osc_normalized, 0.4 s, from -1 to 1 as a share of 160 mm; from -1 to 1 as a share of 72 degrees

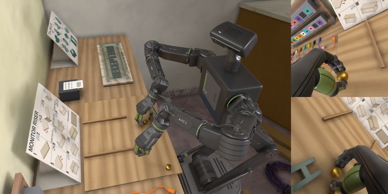R 424 -55 30, -4 -1 -100, 94 35 -4, 38, tips 15 20 125, 23 74 125, 6 74 125, -10 40 66, -22 39 60. L 487 201 111, 0 0 -100, -93 -36 0, 19, tips 15 -29 124, 25 -62 126, 7 -63 125, -10 -43 56, -22 -42 51. Base. Camera 626 847 984, -16 -74 -65, -98 20 1

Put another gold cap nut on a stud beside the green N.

[-0.001, -0.001, -0.017, 0.000, 0.000, 0.000, 0.35, 0.000, 0.039, 0.000, 0.000, -0.026, 0.000, 0.000, -0.032, 0.000, 0.000, 0.000, 0.000, 0.000, 0.000, 0.000, 0.000, 0.000, 0.000, 0.000, 0.000, 0.000, 0.92, 0.000, 0.000, 0.000, 0.000, 0.000, 0.000, 0.000, 0.000, 0.000, 0.000, 0.000, 0.000, 0.000, 0.000, 0.000, 0.000, 0.000, 0.000]
